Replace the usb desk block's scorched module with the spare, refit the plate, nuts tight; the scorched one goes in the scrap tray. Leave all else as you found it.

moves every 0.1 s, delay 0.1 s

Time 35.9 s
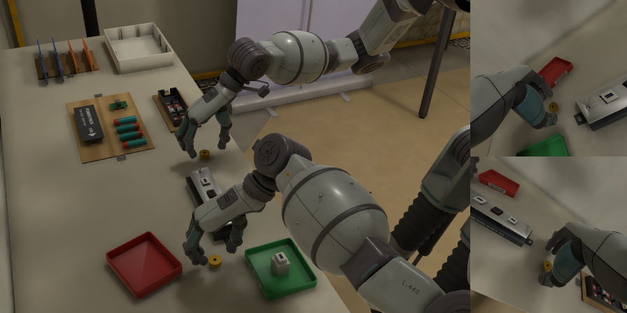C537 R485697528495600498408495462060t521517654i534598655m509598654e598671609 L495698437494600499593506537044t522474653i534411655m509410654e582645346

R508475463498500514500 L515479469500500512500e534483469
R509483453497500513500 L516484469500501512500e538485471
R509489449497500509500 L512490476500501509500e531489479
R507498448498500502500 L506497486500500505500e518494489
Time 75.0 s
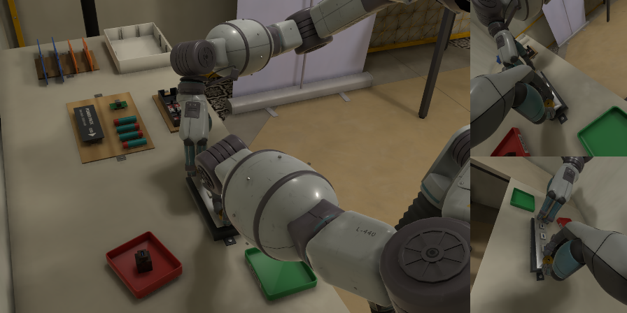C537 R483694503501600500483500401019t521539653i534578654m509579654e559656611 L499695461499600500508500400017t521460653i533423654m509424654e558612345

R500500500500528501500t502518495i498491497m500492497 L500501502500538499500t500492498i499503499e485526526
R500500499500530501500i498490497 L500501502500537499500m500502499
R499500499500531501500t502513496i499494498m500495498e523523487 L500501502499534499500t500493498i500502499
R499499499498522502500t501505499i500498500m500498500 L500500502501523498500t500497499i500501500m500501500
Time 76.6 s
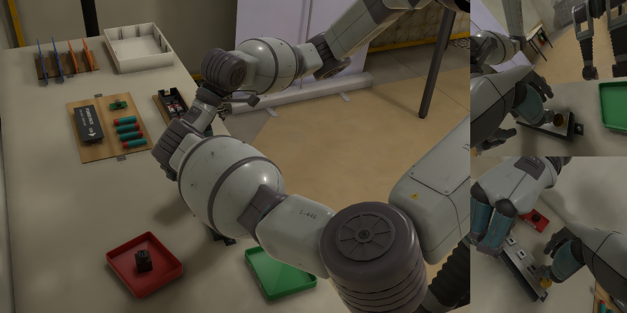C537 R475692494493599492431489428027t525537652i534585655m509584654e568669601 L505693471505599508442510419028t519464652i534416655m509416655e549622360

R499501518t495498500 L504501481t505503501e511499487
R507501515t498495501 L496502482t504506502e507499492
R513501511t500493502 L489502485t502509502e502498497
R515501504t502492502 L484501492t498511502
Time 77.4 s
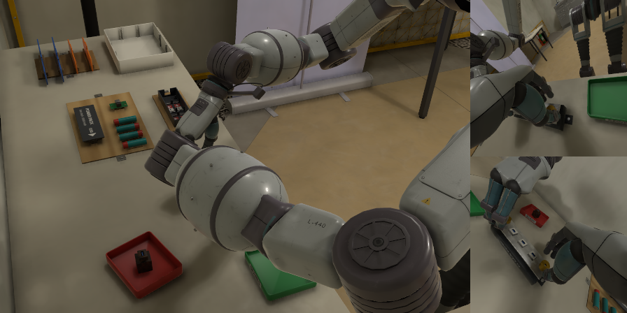C537 R481692499493599493432490427039t518525654i534585655m509584654e574667607 L500694465506599509443511419041t526477654i534415655m509416655e548622360

R495500483t506506500 L502500517t493494499
R489500486t503508499 L510500514t497492499
R484500491t499510499 L515501509t500492499e502500497
R482500500t496510499 L517501501t504492499
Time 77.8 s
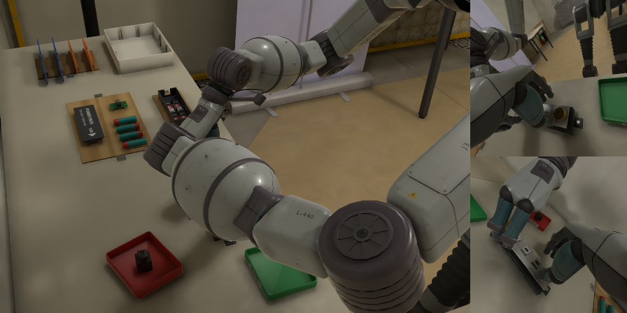C537 R479693493493599492432490428038t528526654i534585655m509584654e569670601 L501694471506599509442510419038t514474653i534415655m509416655e547623362

R482500510t493507499 L517500492t506493500
R489500517t491502499 L512501485t508497501
R498501519t492498500 L505502481t508501501
R507502516t494494501 L496502482t507505501
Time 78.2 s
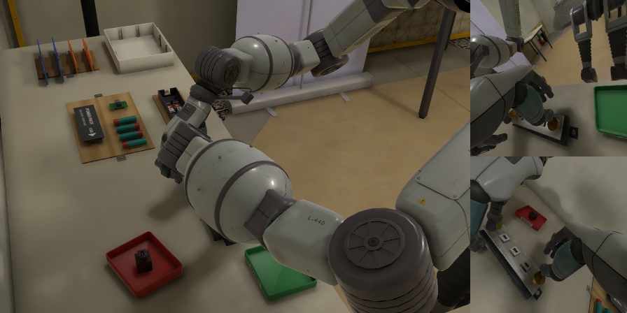C537 R474692497493599492432489428024t523540651i534585655m509584654e569667605 L507693468506599509442511419025t519461652i534415655m509416655e551622357

R513501512t496491502 L489501485t504509502
R516501504t499489502 L484501492t500513503e496496502
R515502496t502490502 L482501499t496514502
R513502490t505492501 L483501506t491514502
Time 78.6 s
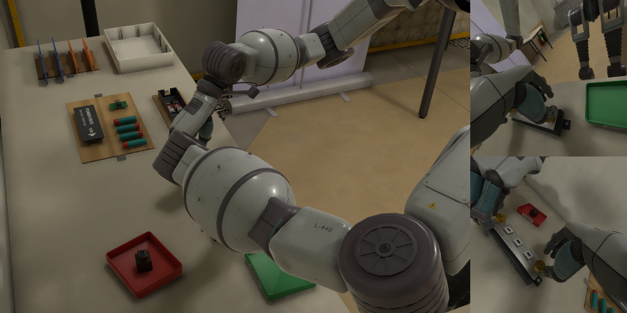C537 R479692501492599492432489428032t514532653i534585655m509584654e573666609 L503693464506599509443511419026t532462652i534415655m509416655e550621357

R509502486t507497501 L485502511t488511501
R502502484t508501500 L492502516t486503500
R496501483t507505500 L500501518t490496499
R495500488t504509499 L503500512t494492499
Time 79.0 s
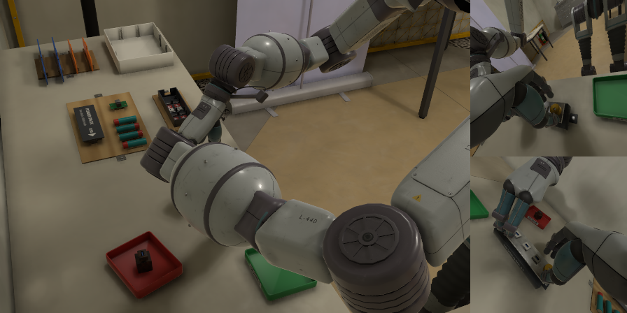C537 R482693496493599493432490428043t522521654i534585655m509584654e572669604 L499694469506599508443511419044t520480654i534415655m509416655e547623362

R497499494t501512499 Lt498492499
Rt499511499 Lt501493499
R499500499500499500500t497509499 L500500500t503495500
Rt496507499 Lt504496500
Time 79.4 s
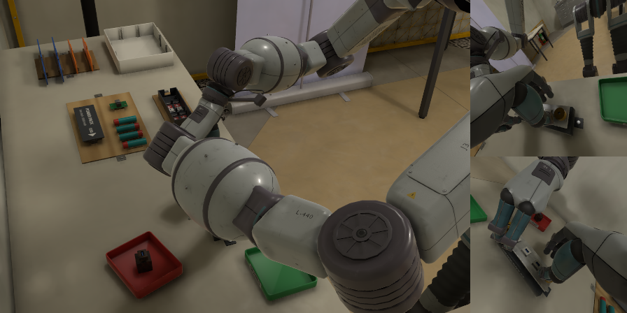C537 R481693494493599492432490428033t526531654i534585655m509584654e571670603 L499694470506599508443510419035t516471653i534415655m509416655e546623363

Rt495504499 L501500501t505497500
R493501499t494501499 L507501502t505497500
R486501497t494499500 L514501504t505498500e503499495
R482501502t492498500 L517501499t506499500e507498491
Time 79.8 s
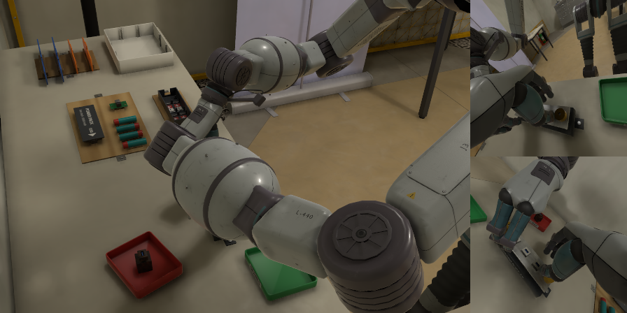C537 R479693493493599492432489427028t526536653i534585655m509584654e569670602 L501694472506599509442510419031t517467653i534415655m509416655e547623362

R482500510t491497500 L516501492t507501501e511499487
R489500516t493495500 L511501485t506503501e512499486
R499502519t496494501 L505502482t504505501e510499487
R507501515t500495501 L496501482t502507501
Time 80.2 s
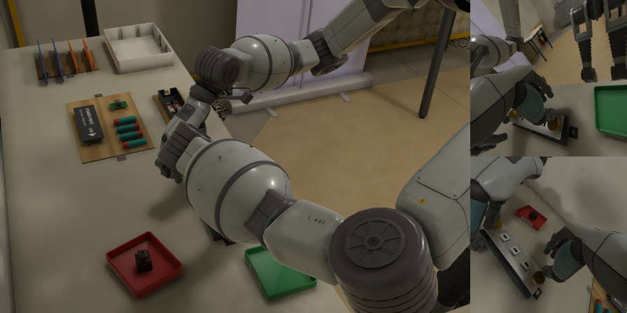C537 R474693497493599492432490427028t517536652i534585655m509584654e568667605 L507694468506599509442510419027t524463652i534415655m509416655e551622357

R513501511t502493501 L488501485t500509501
R515500503t504496501 L484500492t498509501
R515501497t505496501 L482501500t495509501
R512501491t507498501 L484501507t492507501
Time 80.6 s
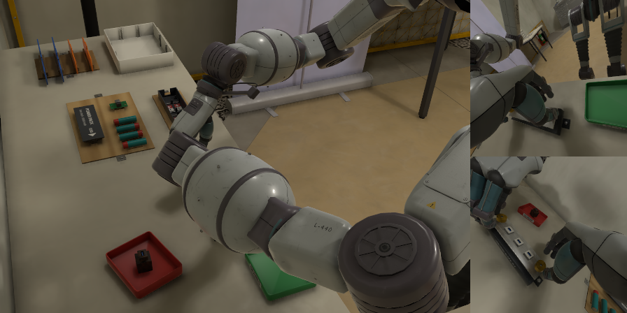C537 R479693501493599492432489427035t515529653i534585655m509584654e573665609 L503694463506599509443511419033t529469653i534415655m509416655e550622357

R509501486t508501500 L488501513t491502500
R502500483t507504500 L495500516t492497500
R496500483t505507499 L502500517t495493499e493499509
R488500487t502509499 L509500514t498491499e497499503
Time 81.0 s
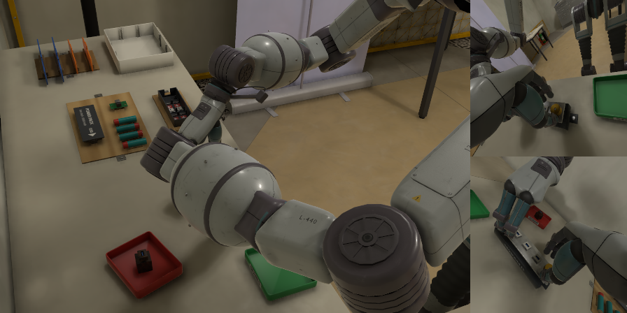C537 R482693496493599492432490427040t524524654i534585655m509584654e572669604 L499694469506599508443510419042t519478654i534415655m509416655e547622362

R483499492t499510499 L515500510t501490499e502501498
R482500500t496509499 L518501501t504490499e507501492
R482499509t493506499 L517500493t506492500
R489500516t491502499e501495507 L512502485t508497500
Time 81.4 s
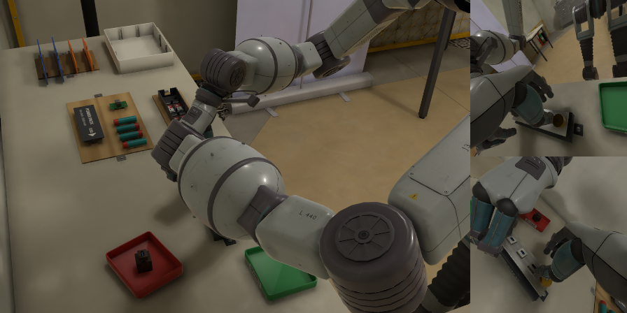C537 R476693494493599492432490427028t528536653i534585655m509584654e567669602 L504694471506599508442510419029t515465652i534415655m509416655e549622360

R498501519t492498500 L505502481t507501501
R507502516t494494501 L496501482t506505501
R512501512t496490502 L489501486t503508502
R516501505t499489502 L483501492t500511502
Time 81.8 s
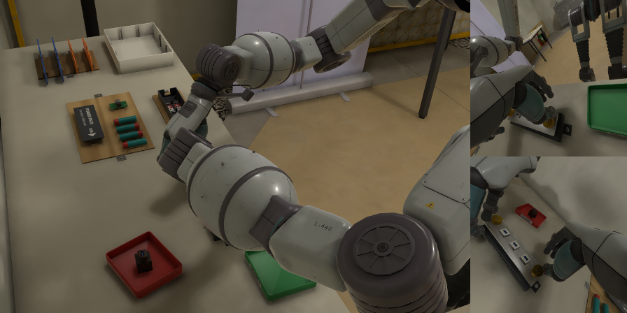C537 R475693501493599492432489427024t517540651i534585655m509584654e571666607 L506694465506599509442511419023t526459652i534415655m509416655e552622356

R517502500t502489502 L481501497t496513502
R514504499504500496500t505491502 L484502498496500503500t492513502
R508505502507500493500t507495501 L489505497492499506500t488510501e491487502
R501502502506491494500t504501500 L494504497493491505500t490504500
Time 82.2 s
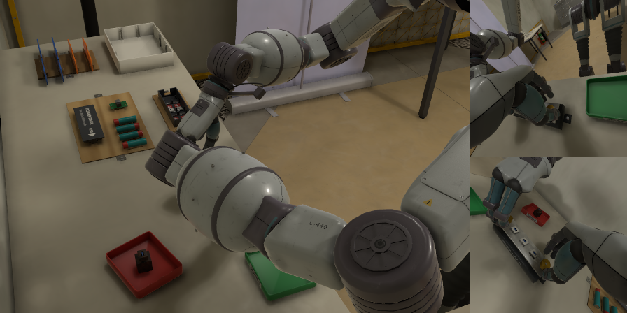C537 R482694501496600496432494427036t519528654i534585655m509584654e572665608 L500695463504600505443506418036t525472654i534415655m509416655e549620358

R500502501503480497500t502503500 L498501498497480502500t497498500
R500499500501468499500t500504500 L500499499499469501500t501495500
R501498499500458499500e469477506 L500500499500460501500e526496473
R499498500499456499500 L497500499501457501500
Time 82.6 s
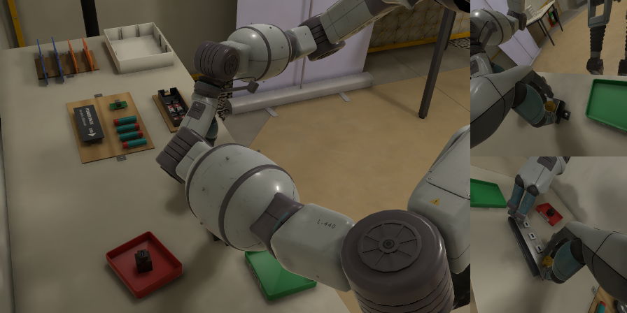C537 R483694503499600501462501407034t521530654i533586655m509584654e560656612 L500695462501600499474499403036t520471654i534415655m510413655e556618349

R501500498499459498500i502497499 L495500499501459501500m498503499e528508479
R504500498500460498500 L492499498501461501500m497505499e533530487
R499499499500461499500 L489500497500461502500m496506498e536544495
R497501499500462498500 L487501495499460502500m495507498e533540499
